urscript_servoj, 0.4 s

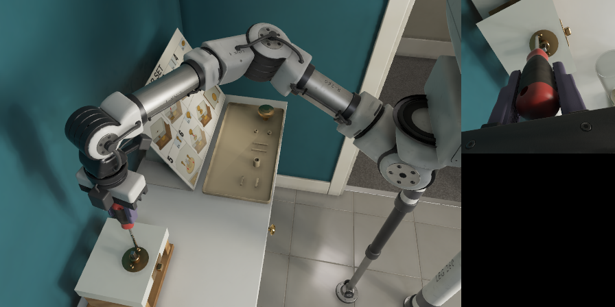R joints 22 114 -91 80 -68 91 159, 782 203 287, 3 2 -100, -98 19 -3, 33. Torso joints 655. Base. Camera 492 546 926, 13 -63 -76, -98 -19 -1
servoj([0.3846, 1.9812, -1.5913, 1.4009, -1.1803, 1.5842, 2.7822])
rq_move(178)
set_torso([0.655])
set_base([0.000, 0.000, 0.0000])

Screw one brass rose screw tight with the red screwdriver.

servoj([0.3698, 1.9209, -1.5215, 1.3699, -1.2237, 1.6662, 2.0043])
rq_move(200)
set_base([0.000, 0.000, -0.0001])
